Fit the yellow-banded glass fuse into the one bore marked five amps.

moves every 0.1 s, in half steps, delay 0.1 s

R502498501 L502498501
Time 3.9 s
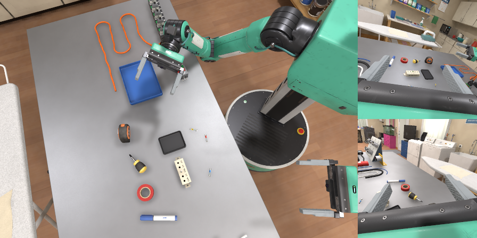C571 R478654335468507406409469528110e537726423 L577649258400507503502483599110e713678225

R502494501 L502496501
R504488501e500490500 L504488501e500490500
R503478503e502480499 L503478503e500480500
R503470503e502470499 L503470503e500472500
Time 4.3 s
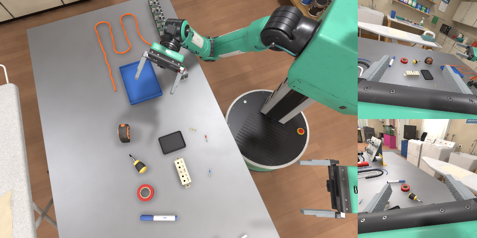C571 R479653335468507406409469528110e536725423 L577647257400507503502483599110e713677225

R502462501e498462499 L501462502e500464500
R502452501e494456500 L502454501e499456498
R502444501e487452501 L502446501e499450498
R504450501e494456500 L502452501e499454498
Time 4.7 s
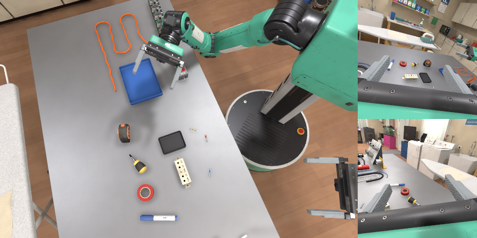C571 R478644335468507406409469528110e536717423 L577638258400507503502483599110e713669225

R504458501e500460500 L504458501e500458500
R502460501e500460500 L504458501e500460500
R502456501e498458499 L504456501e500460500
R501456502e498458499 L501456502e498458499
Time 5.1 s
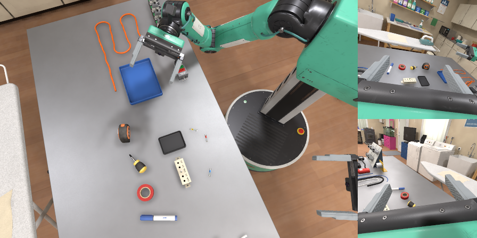C571 R479635335468507406409469528110e535708423 L577630257400507503502483599110e713659225

R503458503e501460498 L501460502e500460500
R504458501e500460500 L502458501e500460500
R502458501e500460500 L504458501e500460500
R502460501e501460498 L504460501e500462500
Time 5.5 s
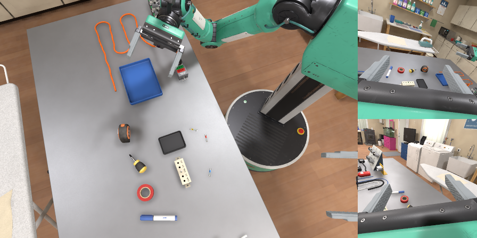C571 R479625335468507406409469528110e535699423 L577619257400507503502483599110e713650225

R504458501e501460498 L504458501e500460500
R504456501e498458499 L502456501e500458500
R502458501e500458500 L501458502e500458500
R502456501e498458499 L501456502e500458500
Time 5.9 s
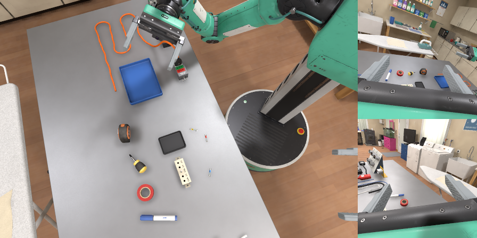C571 R479616335468507406409469528110e535690423 L577610257400507503502483599110e713641225

R503454503e498458499 L504456501e500458500
R503456503e500458500 L504458501e502460501
R504458501e500458500 L504458501e502460501
R502456501e498458499 L504456501e500458500
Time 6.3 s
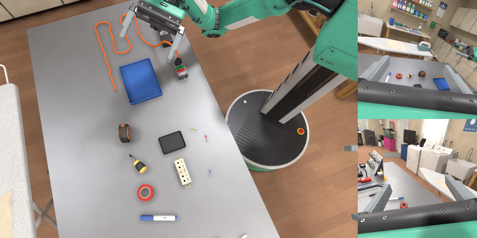C571 R478607335468507406409469528110e535680423 L577601258400507503502483599110e713632225

R502456501e498458499 L502458501e500458500
R504458501e501458498 L501458502e500458500
R504462501e504462499 L503460503e500460500
R504466501e509464498 L504468501e503466503
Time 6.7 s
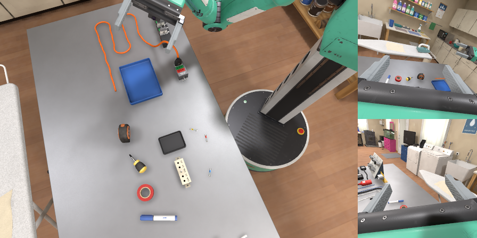C571 R478598335468507406409469528110e535671423 L577592258400507503502483599110e713623225

R504476501e507474498 L504478501e503478503
Le499490502
R501496502 L502496501
hold
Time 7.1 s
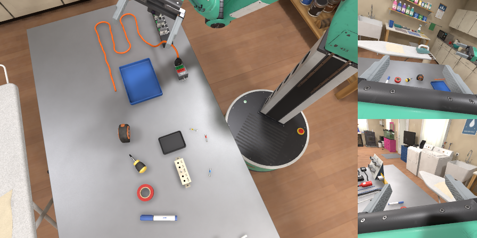C571 R479595335468507406409469528110e537666423 L577589258400507503502483599110e713618225

hold
hold
R504496501
R504498499
R503504490502496501500
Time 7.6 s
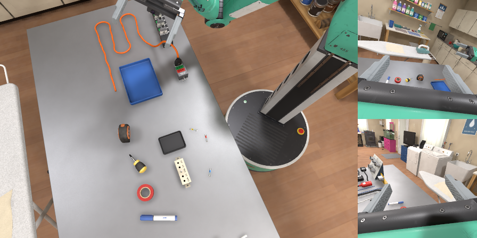C571 R478595335468507406409469528110e537666423 L577589258400507503502483599110e713618225

R502514480506492502500
R503524466512488503500e483492493
R507538452516484502500e477492487
R510550441520478503500e472488488
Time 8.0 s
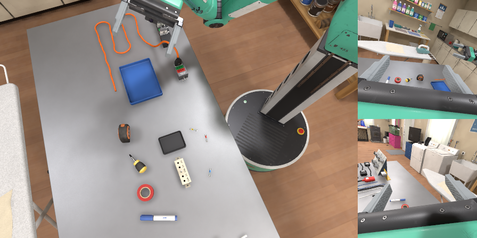C571 R479599329474513404408466520110e535665422 L577589258400507503502483599110e713618225

R513562431522474504500e468484487
R521574427525470507500e466482486
R527588425529464508500e463480485
R533600426533462509500e459474484
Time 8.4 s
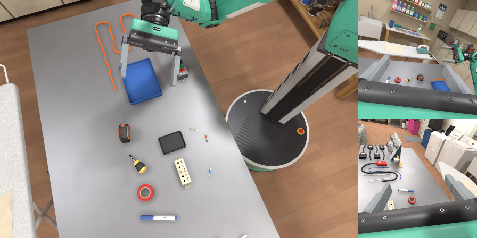C571 R482615313494529405408461494110e529662419 L577589257400507503502483599110e713618225

R537610434533460509500
R542620445535456510500
R545628459535454510500
R544630475535454510500e458466486
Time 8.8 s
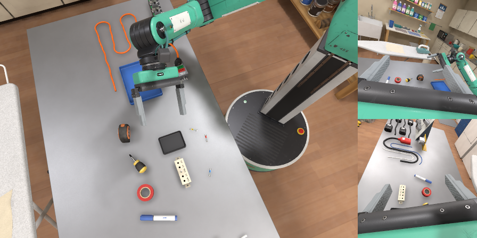C571 R490640299520553417419461456110e521657416 L577589257400507503502483599110e713618225

R541632493535454510500e460464489
R538628513533456507500e463466490
R534624528532458505500e467468491
R526614541530462504500e471468492
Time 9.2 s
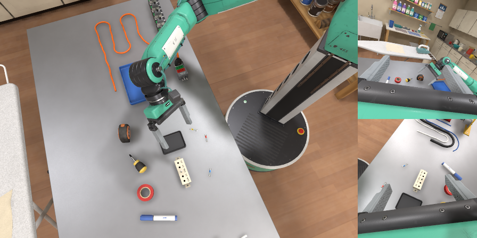C571 R498669299540572444442472423110e513650414 L577589257400507503502483599110e713618225

R519602551528466504500e474470490
R513590556527470501500e477472493
R508576558523472500500e481476493
R505560555519478499500e485480494
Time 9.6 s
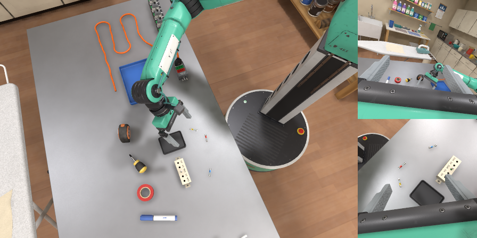C571 R501692310550582471464489407110e507643413 L577589258400507503502483599110e713618225

R505546547515482498500e488486497
R502532538511488499500e491490495
R501520525508492500500e495494496
R503510513e497498495
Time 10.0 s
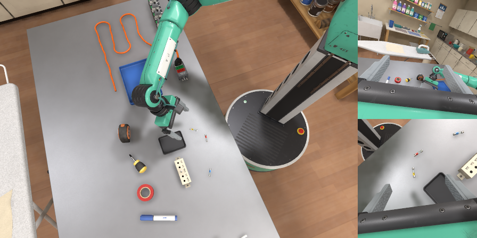C571 R501701319553583486476499403110e505639413 L577589258400507503502483599110e713618225

hold
hold
R502496501
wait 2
R504494501
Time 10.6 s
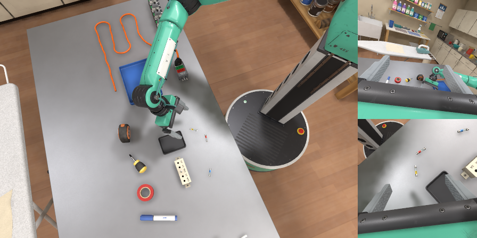C571 R501702320553584487477500403110e504639413 L577589258400507503502483599110e713618225

hold
hold
hold
R510504501500500500460
R519512499500500500460
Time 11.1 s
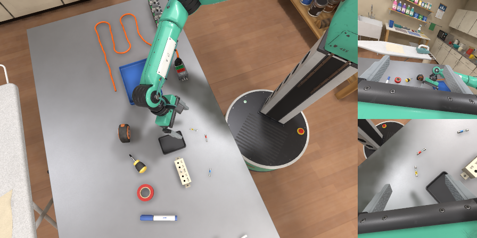C571 R502702320553584487477500403110e504638413 L577589258400507503502483599110e713618225

R530522498500502500460
R534530497500502500460
R532538499500502500460
R524540496499502502467
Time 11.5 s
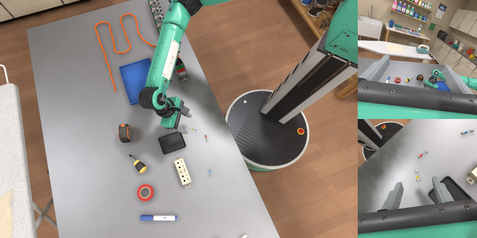C571 R507707320553584487476500403049e506641413 L577589258400507503502483599110e713618225

R517538499
R511532499500502500500
R506526502
R504518501
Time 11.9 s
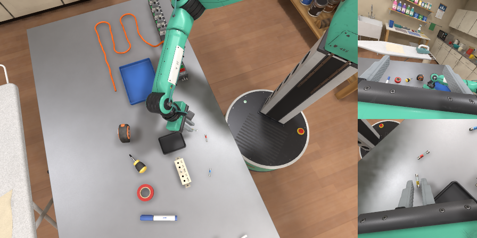C571 R510715319553584486475500403016e508645412 L577589257400507503502483599110e713618225

hold
R502500501
hold
hold
R502500501500502500500
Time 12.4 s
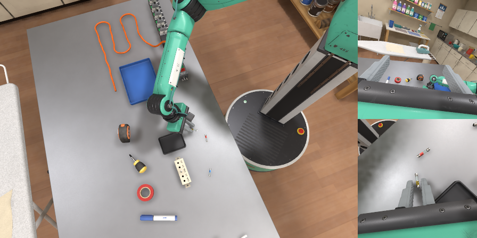C571 R511718319553584486474500403016e509646412 L577589257400507503502483599110e713618225

R502502501500504500500
R502504501
R502504501
R502504501
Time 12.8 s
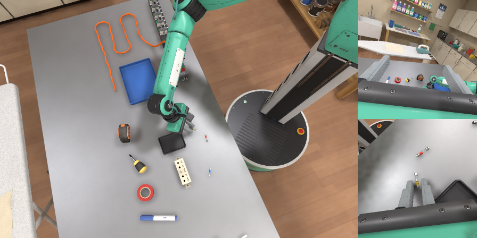C571 R511719319552584485473500404016e509646412 L577589258400507503502483599110e713618225

R502502501
R502498501
hold
hold
hold
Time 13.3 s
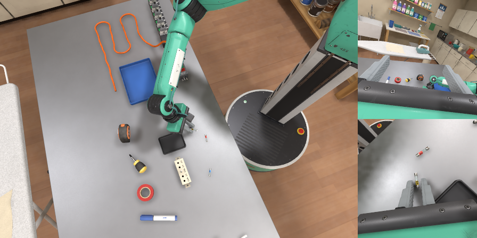C571 R511719319553584485473500404016e509646412 L577589257400507503502483599110e713618225

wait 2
R502498501500500500494
hold
R502498501499500502497
hold
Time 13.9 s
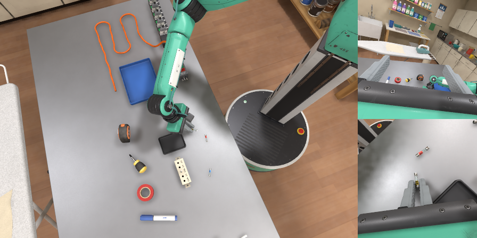C571 R511719319553584485473500404010e509646412 L577589257400507503502483599110e713618225

R503498503500500500497
hold
R502498501
R502498501500500500504
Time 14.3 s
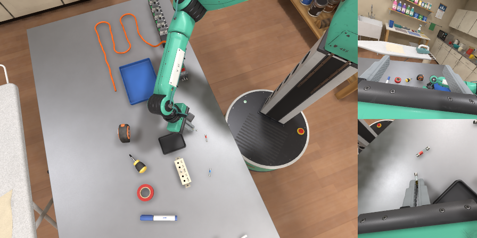C571 R511719319552584485473500404005e509646412 L577589257400507503502483599110e713618225

R502498501
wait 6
R502500501
hold
hold
R502480499497498503500
R501462496492496506500
R500456494485490510500
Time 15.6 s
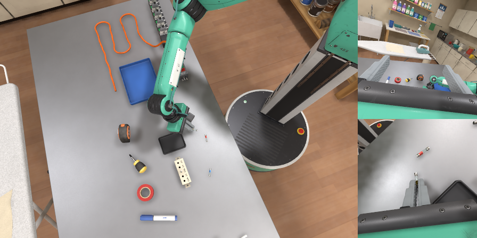C571 R511718319552584485473499404005e509646413 L577589257400507503502483599110e713618225

R498458491477484514500
R499464489474482518500
R497468487474480520500
R498474485474480520500
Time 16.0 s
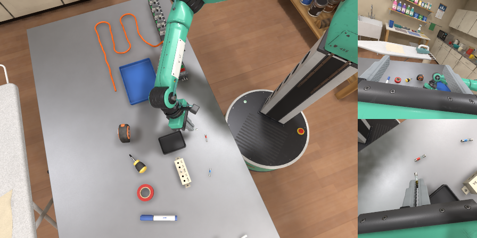C571 R510709317545586477484482403005e507641417 L577589258400507503502483599110e713618225

R496476484475482522500
R495478480475482522500
R495480480475480522500
R496482478477480523500
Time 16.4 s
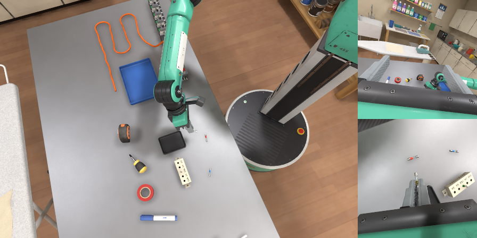C571 R509705313536587468501465406005e507637421 L577589257400507503502483599110e713618225

R494482476479482523500
R495484474478482525500
R493486473478482527500
R493488473480482526500
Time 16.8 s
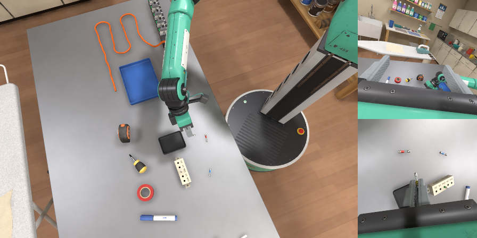C571 R507701308527586458522452415005e507637422 L577589257400507503502483599110e713618225

R494488471480482526500
R492490471482482528500
R492492471482482528500
R492494471482482528500e509520490
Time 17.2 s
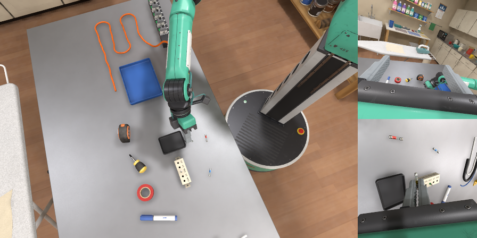C571 R505699301516583447546446429005e507638421 L577589258400507503502483599110e713618225

R492496471484482529500
R492496471483484531500
R490498468483484531500
R492500471485484531500
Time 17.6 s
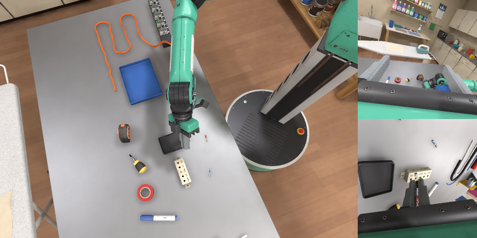C571 R503698294506578438566450444005e509641420 L577589257400507503502483599110e713618225

R491500473487484532500
R491502473487484532500
R493504473487486532500
R492506475487486532500
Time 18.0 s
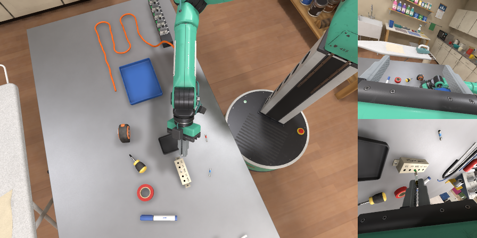C571 R501699288498572431581461456005e510644417 L577589257400507503502483599110e713618225

R491508479488486534500
R493510481488488534500
R497510482489490532500
R496508486492490529500
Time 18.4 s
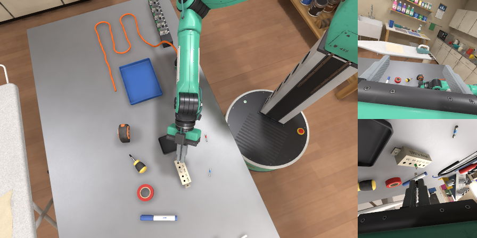C571 R499701282488563423594481470005e513649416 L577589257400507503502483599110e713618225

R496506491493492523500
R497504495495496517500
R499504498497498512500
R500500500498498508500
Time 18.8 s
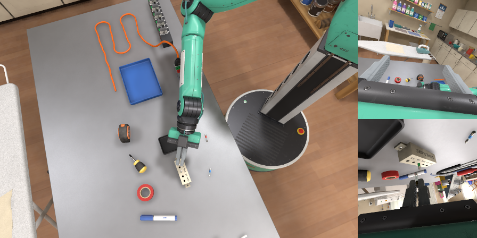C571 R498703280482556419597497477005e517653415 L577589257400507503502483599110e713618225

R502498501
hold
hold
R502508501
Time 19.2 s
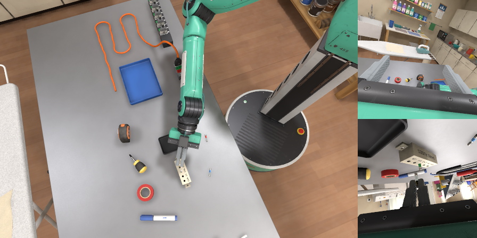C571 R498704279481554418597500478005e518654415 L577589257400507503502483599110e713618225

R502518501
R504518501
R504514501
R502508501
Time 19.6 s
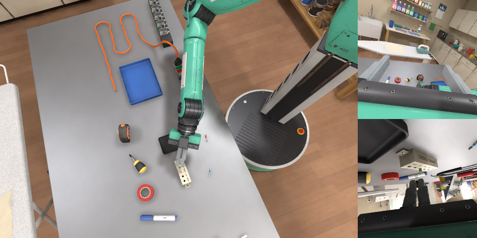C571 R498707279481554418597500478005e519655414 L577589257400507503502483599110e713618225

R502502501
hold
R501500502
hold
hold
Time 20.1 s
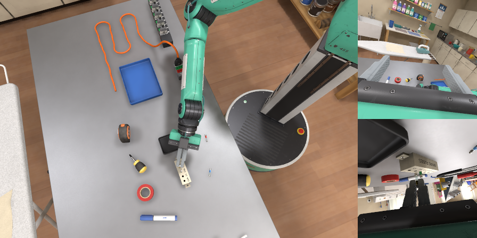C571 R498708279481554418597500478005e519656414 L577589257400507503502483599110e713618225

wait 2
R502500501
hold
R502502501
R502502501
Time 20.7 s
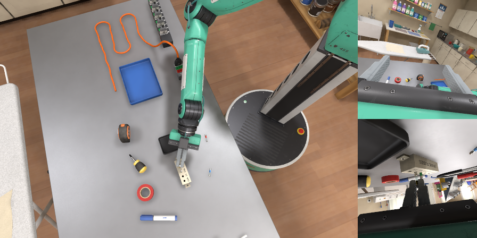C571 R498709279481554418597500478005e519656414 L577589257400507503502483599110e713618225

R502502501
R502504501
R502508501
R502498501500500500500
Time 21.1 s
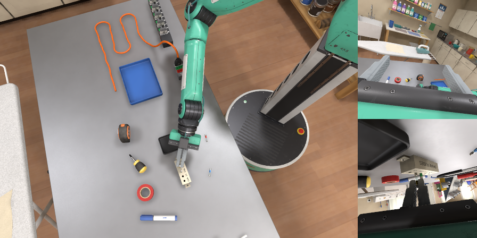C571 R498709279481554418597500478005e519656414 L577589258400507503502483599110e713618225

hold
hold
hold
hold
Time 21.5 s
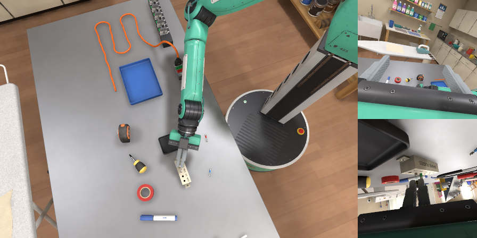C571 R498709279481554418597500478005e519656414 L577589257400507503502483599110e713618225

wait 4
R501498502
hold
R501500502
R501502502
R502506501
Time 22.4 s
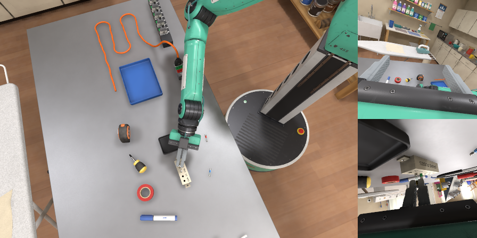C571 R498709279481554418597500478005e519656414 L577589257400507503502483599110e713618225

R502506501
R502506501
R501506502
R501506502505500497500
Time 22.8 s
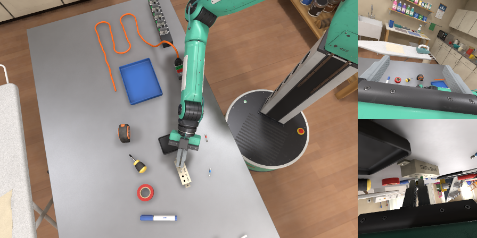C571 R498711279481554418597500478005e520657414 L577589257400507503502483599110e713618225

R501506502514500496500
R501504502522500496500
R503502503531500494500
R505502504536498491500e452464457
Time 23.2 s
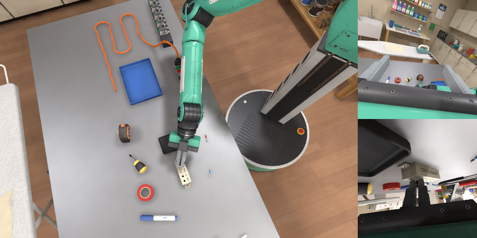C571 R498713280483564425597500477005e516655411 L577589257400507503502483599110e713618225

R505502504538498490500e448458450
R503502505536500491500
R503502505533500493500
R503500505524500494500
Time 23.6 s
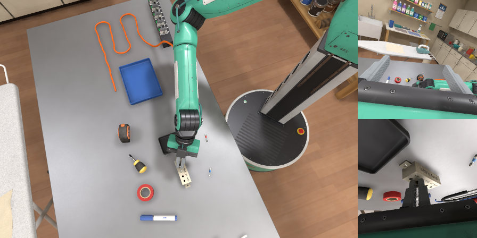C571 R498713280487582445597500477006e507647402 L577589257400507503502483599110e713618225

hold
R501500502502500499500
hold
R502500501500500500510
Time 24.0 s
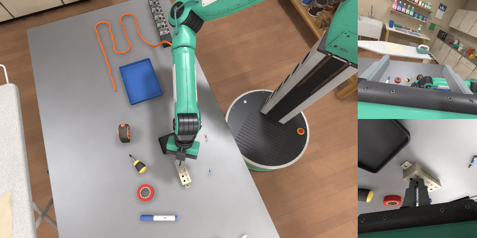C571 R498713280489587452597500478005e505646398 L577589257400507503502483599110e713618225

R502500501500500500509
hold
R501492502
R503480505
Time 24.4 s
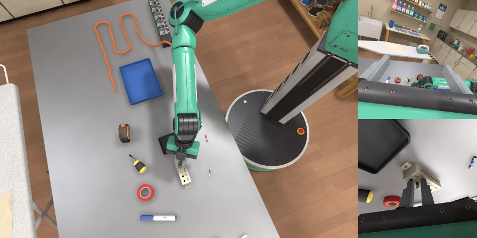C571 R498713280489587452597500478014e505646398 L577589257400507503502483599110e713618225

R504462514
R508446525
R510434540
R514428554
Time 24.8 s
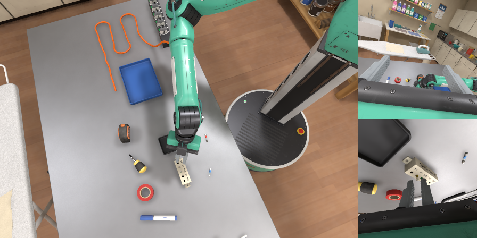C571 R499706283489587452597500477014e503642401 L577589257400507503502483599110e713618225

R513432556
R513446549
R511462536
R509476526
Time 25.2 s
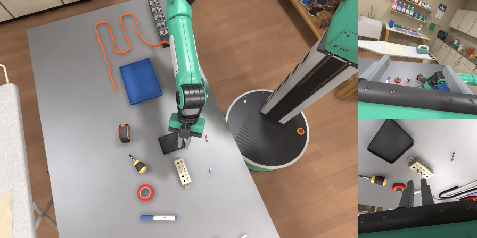C571 R501691295489587452597500477014e500631412 L577589258400507503502483599110e713618225

R506488514
hold
R501496502
hold
